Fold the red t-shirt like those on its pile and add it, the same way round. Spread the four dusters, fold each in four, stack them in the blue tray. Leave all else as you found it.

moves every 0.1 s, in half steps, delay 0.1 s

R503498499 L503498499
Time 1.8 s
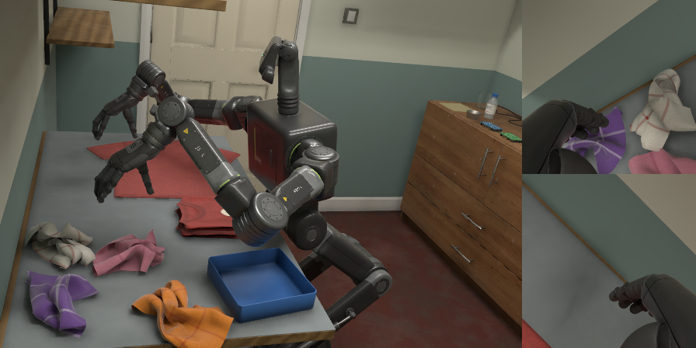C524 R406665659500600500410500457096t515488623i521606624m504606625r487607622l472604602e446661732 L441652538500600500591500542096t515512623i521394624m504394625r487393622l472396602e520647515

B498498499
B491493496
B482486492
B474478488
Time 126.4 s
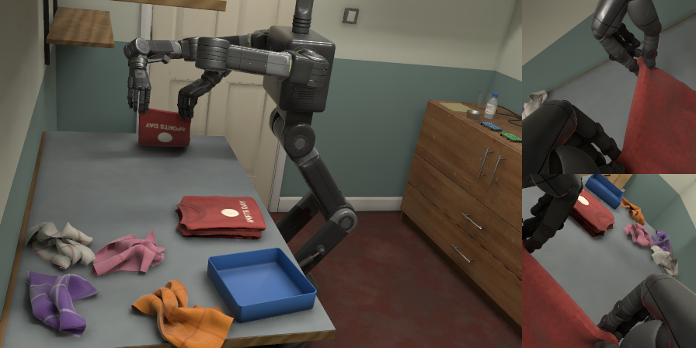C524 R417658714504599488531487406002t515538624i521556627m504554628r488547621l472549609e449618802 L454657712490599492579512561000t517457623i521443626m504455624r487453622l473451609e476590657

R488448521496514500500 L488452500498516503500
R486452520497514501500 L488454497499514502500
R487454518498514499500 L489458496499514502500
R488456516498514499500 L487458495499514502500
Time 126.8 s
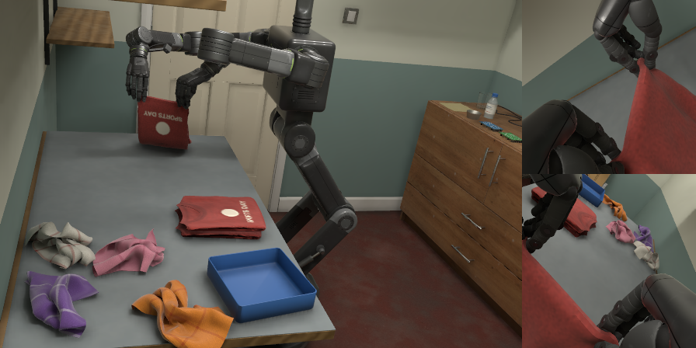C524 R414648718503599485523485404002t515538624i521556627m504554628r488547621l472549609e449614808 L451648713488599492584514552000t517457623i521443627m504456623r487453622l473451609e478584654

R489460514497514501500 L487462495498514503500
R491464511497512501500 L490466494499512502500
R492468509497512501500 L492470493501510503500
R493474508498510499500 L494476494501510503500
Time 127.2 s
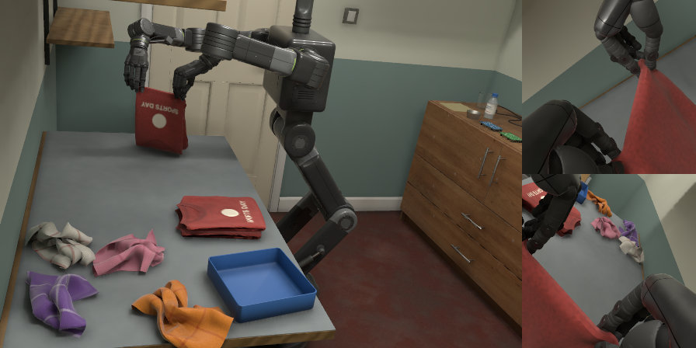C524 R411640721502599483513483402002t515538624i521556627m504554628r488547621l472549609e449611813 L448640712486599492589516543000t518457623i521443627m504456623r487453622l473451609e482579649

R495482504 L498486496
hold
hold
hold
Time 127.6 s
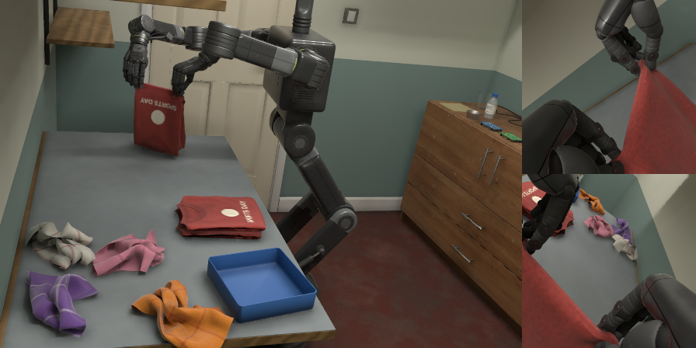C524 R411639721502599483510483402002t514538624i521556627m504554628r488547621l472549609e449610813 L447638711485599493590517540000t518457623i521443627m504456623r487453622l473451609e482578648

hold
hold
hold
hold
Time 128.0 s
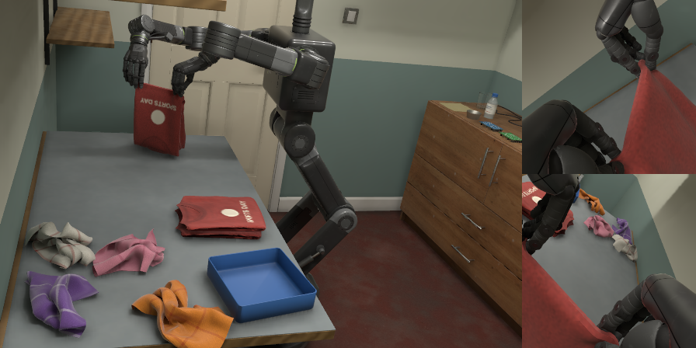C524 R411639721502599483510483402002t514538624i521556627m504554628r488547621l472549609e449610813 L447638711485599493590517540000t518457623i521443627m504456623r487453622l473451609e482578648

hold
hold
hold
hold
hold
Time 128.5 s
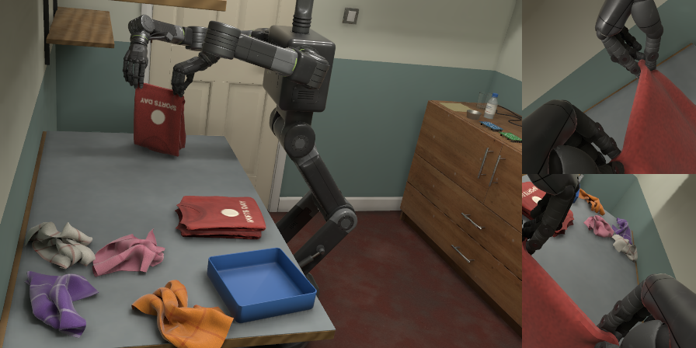C524 R411639721502599483510483402002t514538624i521556627m504554628r488547621l472549609e449610813 L447638711485599493590517540000t518457623i521443627m504456623r487453622l473451609e482578648

hold
hold
Lt503466480
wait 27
R503488499499504502500 L500492493500504500500e509488489
R505480499499508502500 L496486486500508500500e515488479
R506478501501512503500 L496482484500512500500e519490472
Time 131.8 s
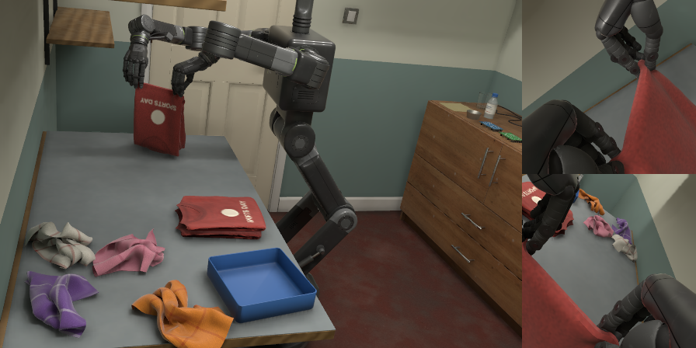C524 R411638721502598483510483402002t514538624i521556627m504554628r488547621l472549609e450610813 L446638711485599493590517540000t518456623i521442627m504456623r487453622l473451609e483577648

R505480503502514501500 L498482485503514499500
R503482506502518501500 L496482484503516499500
R505480508500518500500 L496482484501518498500
R505480508500520500500 L494480483500520500500
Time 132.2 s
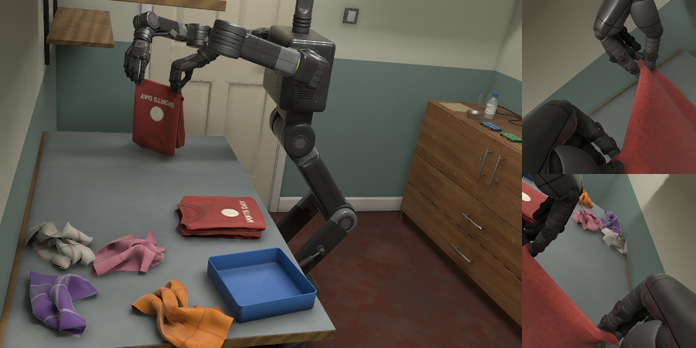C524 R411634722499599483498483401002t514538624i521555627m504554628r488547621l472549609e450607818 L445634708485599495594516529000t518456623i521442627m504456623r487453622l473451609e488575640

R505480508503522499500e505478519 L492480482500520500500
R507480509503522499500e505476519 L491480481501520498500
R508478507503522499500e507480520 L490480478501522498500
R508482507502524501500e507482520 L490482478501524498500
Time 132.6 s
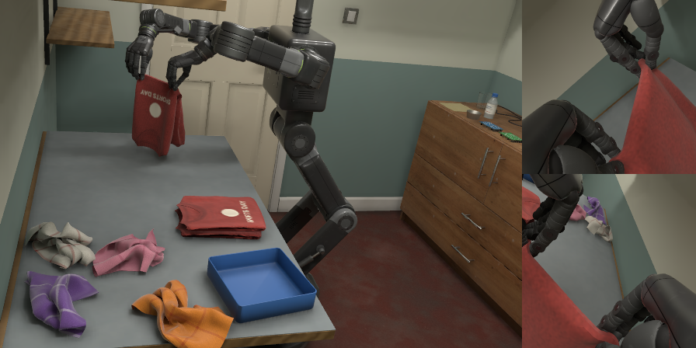C524 R412631724497599485484485403002t513538624i521555627m504554628r488547621l472549609e452603821 L443631705485599498598515516000t518456623i521442627m504457623r487453622l473451609e494575632

R508482507502526501500 L488484477501524498500i498528487
R510486506503526499500 L487486478501524498500
R510488506501526498500m502481490 L485488477501524498500
R510494506501524498500 L485492477499524497500
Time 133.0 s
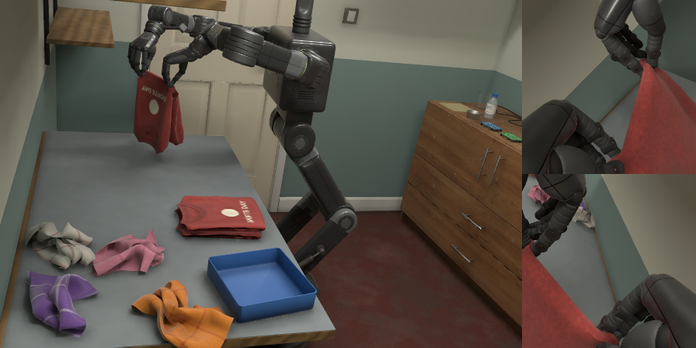C524 R413628725494599487466486407002t513538624i521555627m503555628r488547621l472549609e453599824 L440628700486599501599514499000t518456623i521442627m504457623r487453622l473451609e501577625

R511494504503524499500 L483494478499524497500
R512492503503524499500 L483494478499524497500
R513494501503524499500 L483494478501522498500
R513494501503524499500t509540479 L482494480500522500500e517502487
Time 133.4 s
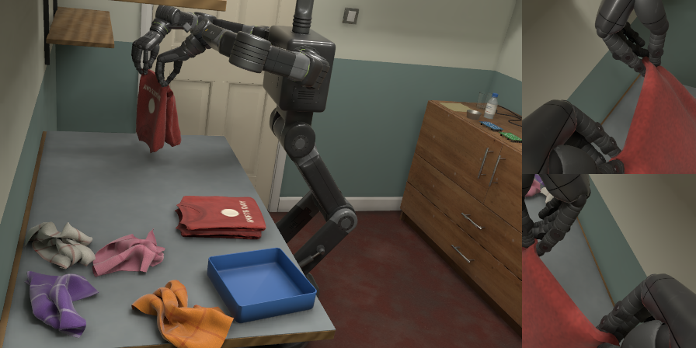C524 R415627726493599489450487414002t512538624i521554627m502555628r488547621l472549609e453597825 L436627696488599502598512482000t518455623i521441627m504457623r487453622l473451609e505579620

R514494499503522499500 L483496481498520499500
R515494498501522498500 L483496481499520497500
R515496498502520497500 L483498481499518497500
R514496496504520498500 L482498483499518497500
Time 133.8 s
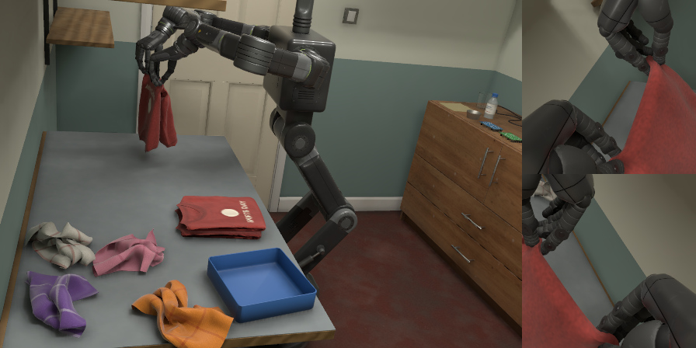C524 R418626725493599491437489423002t511538624i521554627m502555629r488547621l472549609e453595824 L432626692490599504594511468000t519455623i521441627m504458622r487453622l473451609e507580619

R515496495503518499500 L484496484499516497500
R515496495503518499500 L483496485499516497500
R515496495501516498500 L485496486498514499500
R515496495501514498500 L486496489498512499500
